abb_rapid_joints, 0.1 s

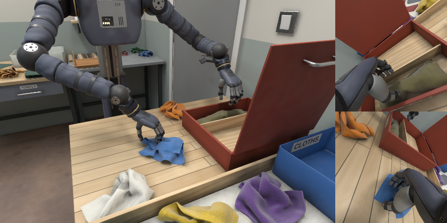R joints 59 20 -95 76 74 -34 -17, 507 24 825, 0 -2 -100, 31 95 -2, 46, tips 15 17 125, 21 77 125, 4 77 126, -13 77 122, -28 80 109. L joints 4 53 -11 106 37 -61 27, 505 394 927, 0 0 -100, -100 -8 0, 50, tips 15 -14 124, 21 -79 125, 4 -79 125, -13 -79 122, -27 -82 110. Torso joints 810. Base. Camera 1165 -195 1304, -81 37 -46, 41 91 1
T_ROB_R: MoveAbsJ [58.5,20.1,-94.8,75.8,73.8,-33.8,-16.8], vmax, fine, tool0;
T_ROB_R: g_MoveTo 45.7;
T_ROB_R: Set_thumb [15.1,16.5,124.9];
T_ROB_R: Set_index [21.0,77.0,125.1];
T_ROB_R: Set_middle [3.9,77.5,125.7];
T_ROB_R: Set_ring [-12.7,77.3,121.9];
T_ROB_R: Set_little [-27.8,80.0,109.2];
T_ROB_L: MoveAbsJ [3.6,53.2,-10.9,105.7,37.3,-60.8,26.9], vmax, fine, tool0;
T_ROB_L: g_MoveTo 49.9;
T_ROB_L: Set_thumb [14.8,-14.4,124.4];
T_ROB_L: Set_index [21.2,-79.3,125.2];
T_ROB_L: Set_middle [4.2,-79.3,124.9];
T_ROB_L: Set_ring [-13.0,-79.5,121.7];
T_ROB_L: Set_little [-27.0,-81.8,109.5];
Set_torso [809.6];
Set_base [0.0,0.0,0.0];

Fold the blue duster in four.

T_ROB_R: MoveAbsJ [57.8,19.6,-94.9,74.3,74.7,-33.4,-18.8], vmax, fine, tool0;
T_ROB_R: g_MoveTo 46.1;
T_ROB_R: Set_thumb [15.2,16.4,124.9];
T_ROB_R: Set_index [20.7,77.7,125.4];
T_ROB_R: Set_middle [3.9,77.6,125.7];
T_ROB_R: Set_ring [-12.7,77.4,121.9];
T_ROB_R: Set_little [-27.7,79.4,109.1];
T_ROB_L: g_MoveTo 50.0;
T_ROB_L: Set_thumb [14.9,-14.1,124.4];
T_ROB_L: Set_index [21.2,-79.4,125.2];
T_ROB_L: Set_middle [4.2,-79.4,124.9];
T_ROB_L: Set_ring [-12.9,-79.6,121.7];
T_ROB_L: Set_little [-27.0,-81.9,109.5];
